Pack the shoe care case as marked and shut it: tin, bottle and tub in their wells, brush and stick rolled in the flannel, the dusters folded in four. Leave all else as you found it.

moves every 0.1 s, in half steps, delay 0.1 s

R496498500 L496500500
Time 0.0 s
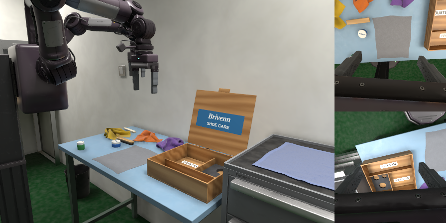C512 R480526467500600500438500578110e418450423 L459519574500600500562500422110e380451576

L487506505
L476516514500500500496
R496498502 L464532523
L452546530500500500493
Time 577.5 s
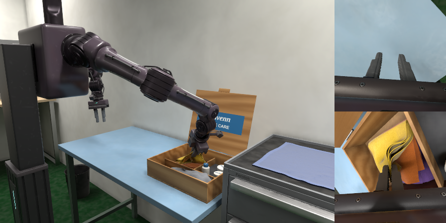C512 R531610518482582554526557422005e492517438 L400588597510599491402511514031e329485618

R490516480504500500500
R491510484503500501500
R491506489503500501500
R495504493
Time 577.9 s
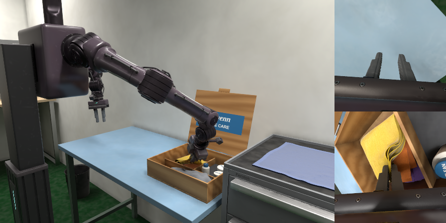C512 R529614514481580557525560424005e491517435 L400588597510599491402511514031e329485618

hold
hold
hold
R497500497505500502500
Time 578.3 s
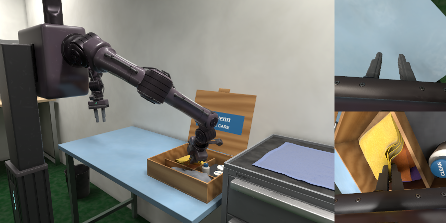C512 R529615513481580557525560424005e490517435 L400588597510599491402511514031e329485618

R498502494510498503500
R499504492512498502500
R499504492510500503521
R497500497
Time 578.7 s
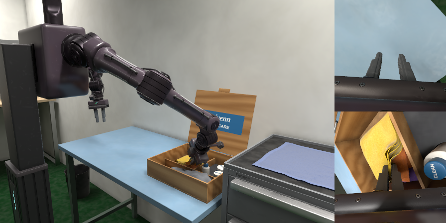C512 R529616512479575562524566429005e490518435 L400588597510599491402511514031e329485618

R494496502
R495492504
R496492506
R494492507
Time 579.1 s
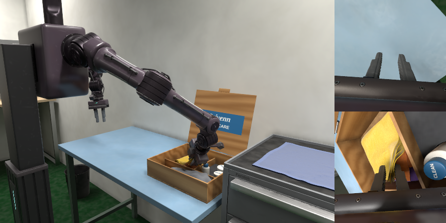C512 R529615513479575563524567429026e490519435 L400588597510599491402511514031e329485618

R494492507
hold
R498496501502500499500
hold
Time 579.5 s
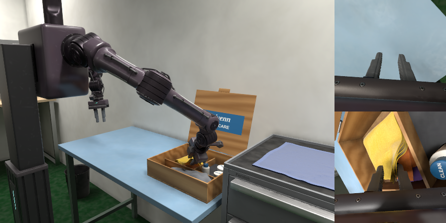C512 R528614514479574564524567430026e490518435 L400588597510599491402511514031e329485618

hold
R501488491
R505478481
R508468471
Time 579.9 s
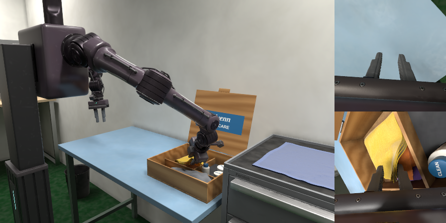C512 R529613512479574564524567430026e490518434 L400588597510599491402511514031e329485618

R507460465500500500503
R503452464496508500500
R496446469491516499506
R489442472490522497500
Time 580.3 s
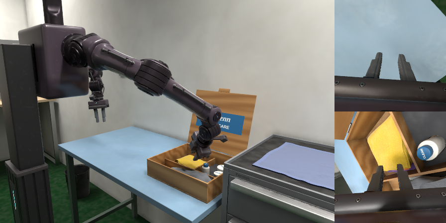C512 R531604505482576563521565427026e489510428 L400588597510599491402511514031e329485618

R483442474488526498510
R484442481487528499500
R488444487488528498500
R493446494491528499500
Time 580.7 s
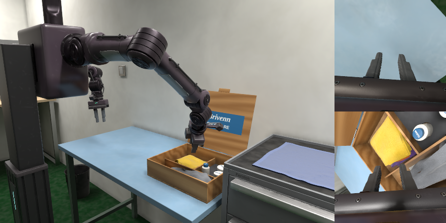C512 R528591500495582558506558419036e486490419 L400588597510599491402511514031e329485618

R496450500494530500504
R500450504496530500500
R503452507496530500500e485474491
R507454512496530502500e491486495
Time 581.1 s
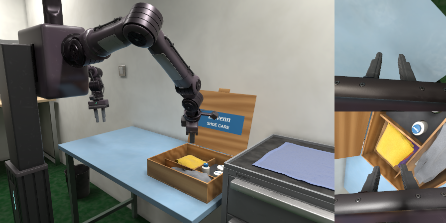C512 R528579501510585553485553417040e483474417 L400588597510599491402511514031e329485618

R506454515496530502504e494492496
R507460517496526502500e500504500
R509466518496522500500e502508499
R507476517496518500500
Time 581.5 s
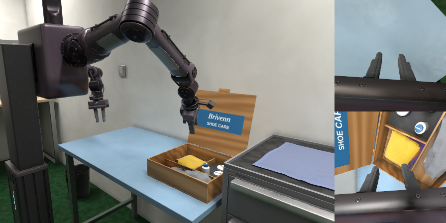C512 R530571504518586548469551420044e482472416 L400588597510599491402511514031e329485618

R503484512498512501500
R500490506
hold
hold
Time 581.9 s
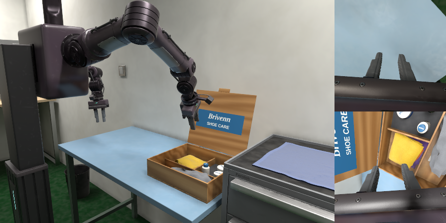C512 R531568507521587545463550422044e482474417 L400588597510599491402511514031e329485618

hold
R497498499
R500490500500502500500
R504478505500504500500
R508462510498506501500
R514448514498508501500
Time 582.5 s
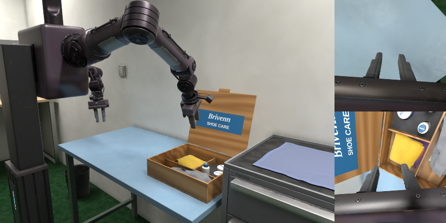C512 R532565507522587545461550422044e482474417 L400588597510599491402511514031e329485618

R519440520498510501500
R523438525498510501500
R530436527498512501500
R532438526496514502500e543636554
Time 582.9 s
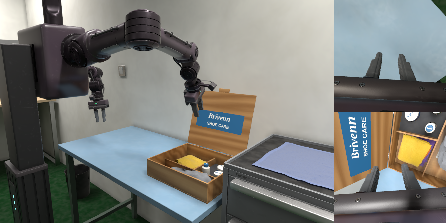C512 R538552513525588542455548425044e487486419 L400588597510599491402511514031e329485618

R527448524496510502500
R521458526498506501500e534558564
R518466523498506501500e528506549
R517466521498508501500e527474539
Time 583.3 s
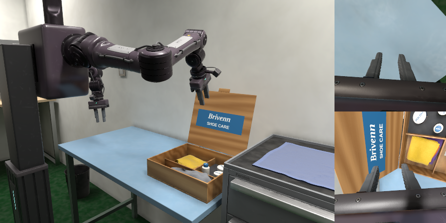C512 R544541518526589538449546428044e494499431 L400588597510599491402511514031e329485618

R520466522498508501500e526462537
R523466525497506499500e524462538
R527464528499506498500e523462540
R532462532500508500500e522462549 Le506500500
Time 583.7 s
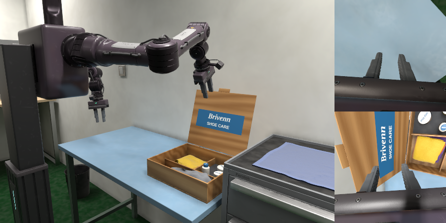C512 R549535523527589536445545429044e497493436 L400588597510599491402511514031e328485618

R540460540498508501500e524460564 Le504500500
R545466547498508501500e522460575
R546476550500510500500e517464575
R543488547e513470568
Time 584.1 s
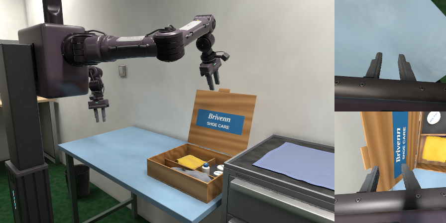C512 R558528532528590533441543432044e502484449 L400588597510599491402511514031e328486618

R536500541499504498500e507472560
R527508528e504484548
R518506518e502494536
R508502510
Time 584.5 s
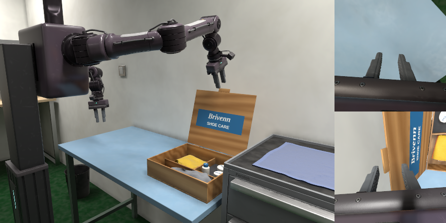C512 R567528542530590531438543435044e504478462 L400588597510599491402511514031e328486618

hold
hold
hold
R500504500500502500496
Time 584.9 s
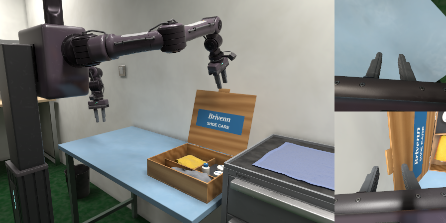C512 R568528543530590531438544435044e504478463 L400588597510599491402511514031e328486618

R503510501500502500490
R503518503502500499500
R505522502502500499483
R506522504
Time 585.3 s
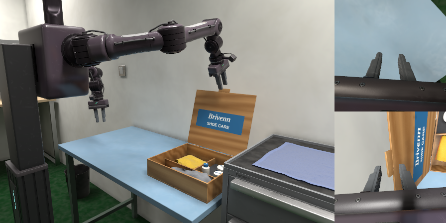C512 R570531543530590532438544435027e504480463 L400588597510599491402511514031e328486618

R505520507500500500496
R503514507
R502508504
R498502501
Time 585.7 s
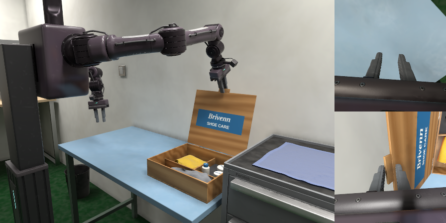C512 R571535545530590532438544435021e504481465 L400588597510599491402511514031e328486618

hold
hold
hold
R490494491502500499500
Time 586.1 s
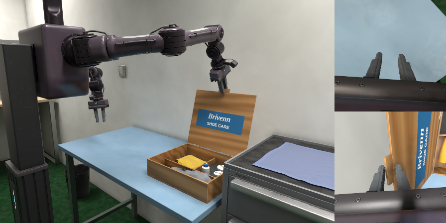C512 R571536545530590532438544435021e504481465 L400588597510599491402511514031e328486618

R482490482503498497500
R473488472505498496500
R466488464505500496497
R460490460506500493500
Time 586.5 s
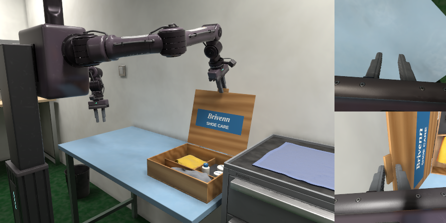C512 R568534542532589534439547436021e504482458 L400588597510599491402511514031e328486618

R457492459506500493500
R457494457507500495500
R459496456507500495500
R459500456507500495500
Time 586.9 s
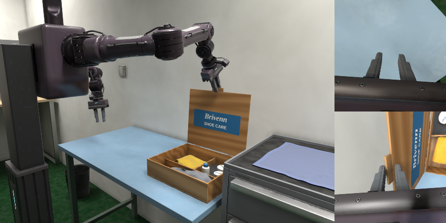C512 R559532531537585539442553439018e498485438 L400588597510599491402511514031e328486618

R457502457507500495500
R457504459506498493500
R459506458506498493497
R459508458507500495500
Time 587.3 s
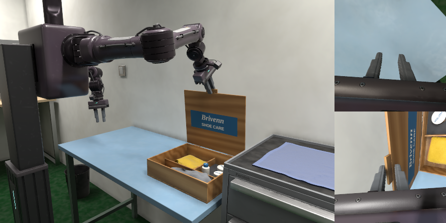C512 R550533522541581543445559441018e490487423 L400588597510599491402511514031e328486618

R457510459507500495496
R458514461507500495500
R460516460506500493500
R460518460506500493500e447508455 Le503500503
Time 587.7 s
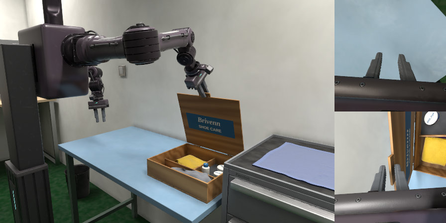C512 R541536513544577547447564445014e478488411 L400588597510599491402511514031e328486618

R460520460507500495500
R463522463507500495500
R463526463506500493500
R463528463508500493500
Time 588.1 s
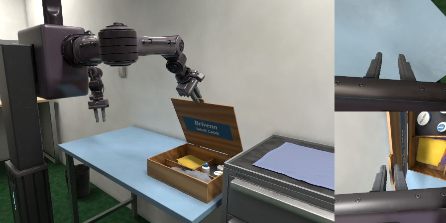C512 R533541504548572550450569448014e464488401 L400588597510599491402511514031e328486618

R464530465508498493500e429504468
R465530467510498492500
R468532468510500492500
R467536466508500493500
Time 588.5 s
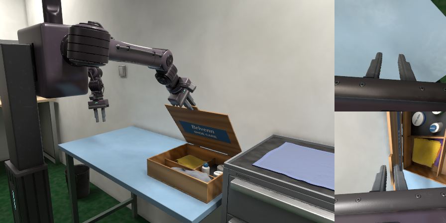C512 R526549496551566555455575452014e448488395 L400588597510599491402511514031e329485618

R468536470507500491500
R469538472509500490500
R472540473510500492500e466494496
R473542472510500492500e489476500
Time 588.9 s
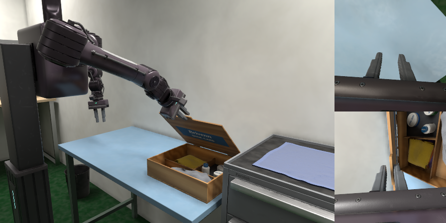C512 R519557490556559559460581457014e437487393 L400588597510599491402511514031e329486618

R474544474510500492500e512468502
R476544477508500493500e530474505
R478546477508500493500e532492504
R480548478508500493500e522516502
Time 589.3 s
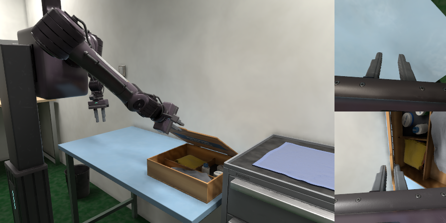C512 R514568484559552562464586462014e441482394 L400588597510599491402511514031e329486618

R481546480508500493500e520528503
R485538484506500493500e547512509
R490530487e610480533
R490528491503500497500e642478552
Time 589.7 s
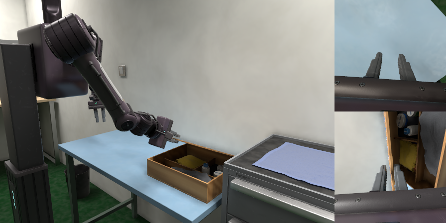C512 R510577480561546564469589466014e454483397 L400588597510599491402511514031e329486618

R489534494505500496500e635512566
R490544491507502495500e625544579
R488550487508502493500
R489550489508500493500
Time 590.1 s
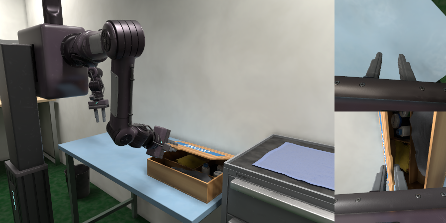C512 R508587478562542566471591469014e481491414 L400588597510599491402511514031e329486618

R491546493506500493500e544580560
R492540497506502493500e515566533
R492534497505502496500e493554509
R495526498503500497500e486536497
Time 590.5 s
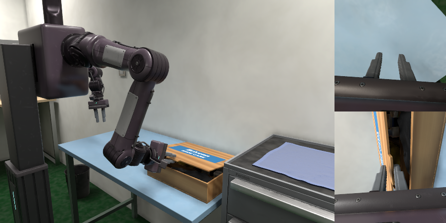C512 R507597476564536568475593474014e486506422 L400588597510599491402511514031e329486618

R497520497501500497500e487524494
R497510497e492514497
hold
R497498499500500500500
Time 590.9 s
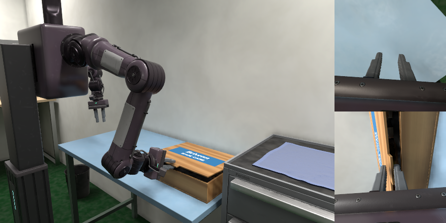C512 R506601476564534568477594475014e484509421 L400588597510599491402511514031e329486618

hold
hold
R497502499
R495504498502500499500e491510495
R495508498
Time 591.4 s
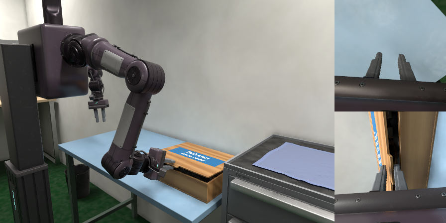C512 R506601476564534568477594475014e484510421 L400588597510599491402511514031e329486618

R495510498501502497500
R497510499
R497510499502500499500e492512497
R497508499e488510492
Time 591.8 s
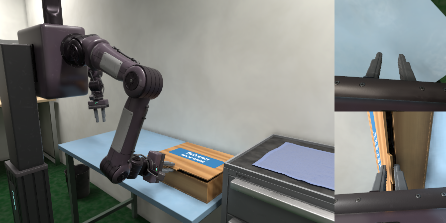C512 R506604475565532568477595477014e482514421 L400588597510599491402511514031e329486618

R497508499
R498506501501500497500
R498506501
R498506501
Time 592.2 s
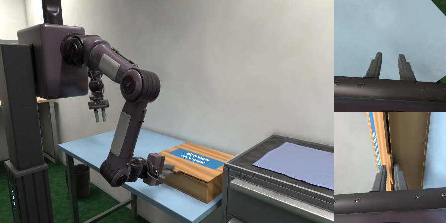C512 R506606475566531569478595477014e481516421 L400588597510599491402511514031e329486618

R497504499
R497502499
R497504499e493504494
R497504499e491504493
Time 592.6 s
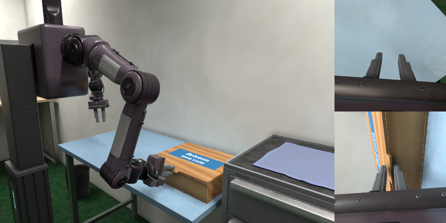C512 R506607476566531569479595478014e480517420 L400588597510599491402511514031e329486618

R497502499e494504496
Re497502497
hold
hold
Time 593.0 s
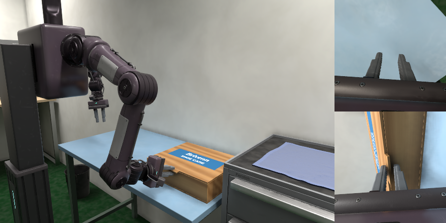C512 R505608475566531569479595478014e479517420 L400588597510599491402511514031e329486618

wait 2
R497502499
hold
R497504499
Re491504495
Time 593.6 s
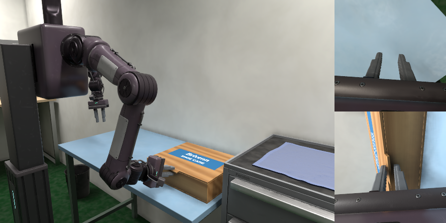C512 R506608475566531569479595478015e479518420 L400588597510599491402511514031e329486618

R497506499
Re490502491
hold
hold
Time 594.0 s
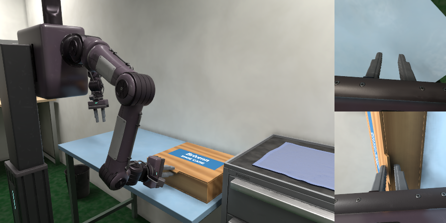C512 R506608475566530569479595478015e477518418 L400588597510599491402511514031e329486618

hold
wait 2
R493502492499500503504
R486500486499500503514
R476494477497500503500e495486487
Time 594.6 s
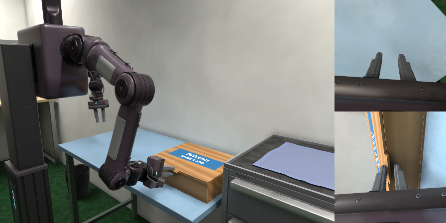C512 R505608475566530569479595478014e477518418 L400588597510599491402511514031e329486618

R469488472494500507526e497472482
R466482470492500507500e501462482
R465480473491498510523e505456485
R464478476486498514500
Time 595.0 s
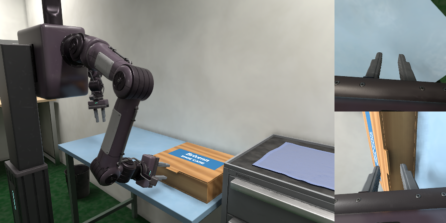C512 R498605468563538567473592473048e477510414 L400588597510599491402511514031e329486618

R464476480484500515506
R463474483484500515500
R462472485484500515504
R465474488486500512500
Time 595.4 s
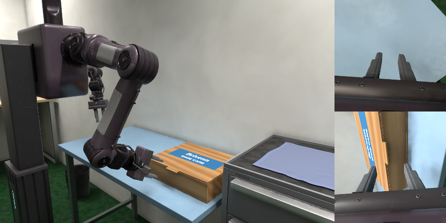C512 R491600465559552562464586463058e480500414 L400588597510599491402511514031e329486618

R471478492487498512500
R479484496490498508500
R484488498495500504500
R490494497497500503500
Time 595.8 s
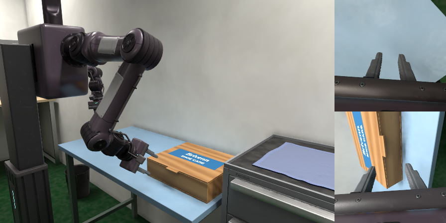C512 R485595463554562557458579455058e483490416 L400588597510599491402511514031e329486618

R497498497498500501503
R498498501
hold
hold
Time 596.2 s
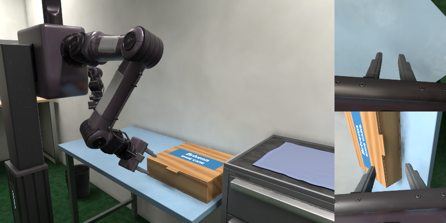C512 R485595463554562557457578455058e483489416 L400588597510599491402511514031e329486618

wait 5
R499500498
hold
R497500499
hold
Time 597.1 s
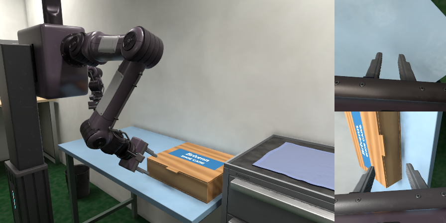C512 R485595463554562557457578455061e483489416 L400588597510599491402511514031e329486618

hold
hold
hold
hold
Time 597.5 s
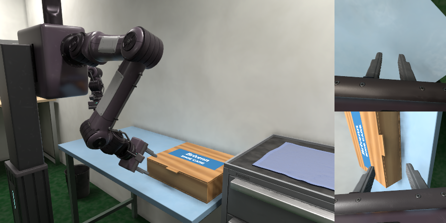C512 R485595463554562557457578455061e483489416 L400588597510599491402511514031e329486618

hold
hold
hold
hold
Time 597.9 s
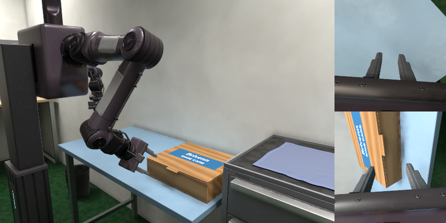C512 R485595463554562557457578455061e483489416 L400588597510599491402511514031e329486618

done
